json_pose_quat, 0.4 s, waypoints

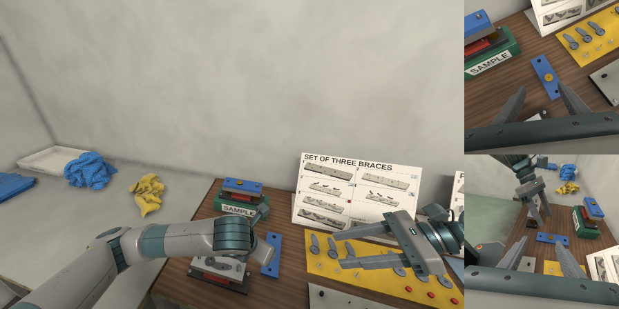R 432 -285 195, 22 79 -57, 96 -27 0, 67. L 500 -90 98, 44 -34 -83, -61 -79 -1, 77. Base. Camera 145 -3 640, 87 0 -49, 0 -100 0
{"right": {"position": [0.432, -0.285, 0.195], "rotation": [0.280, -0.708, -0.534, -0.367], "gripper": 0.067}, "left": {"position": [0.500, -0.090, 0.098], "rotation": [0.091, 0.906, -0.312, 0.273], "gripper": 0.077}, "base": [0.000, 0.000, 0.000]}

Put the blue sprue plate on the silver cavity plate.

{"right": {"position": [0.431, -0.285, 0.195]}, "left": {"position": [0.518, -0.140, 0.074], "rotation": [0.068, 0.885, -0.142, 0.438]}}
